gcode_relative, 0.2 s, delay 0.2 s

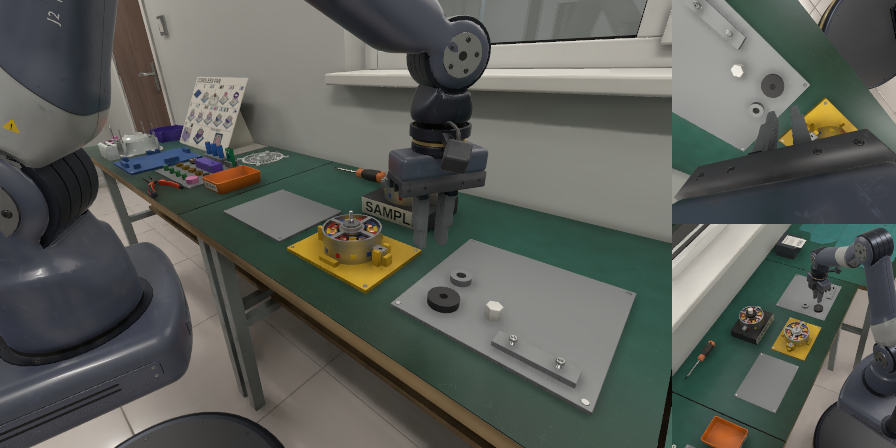R 488 -171 107, 0 1 -100, -95 31 0, 20. Base. Camera 174 -464 343, 44 78 -45, 85 -52 -6

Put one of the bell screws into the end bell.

G91 G1 X4.4 Y-43.3 Z-21.8 A0.1 B0.5 C5.8 S20.0
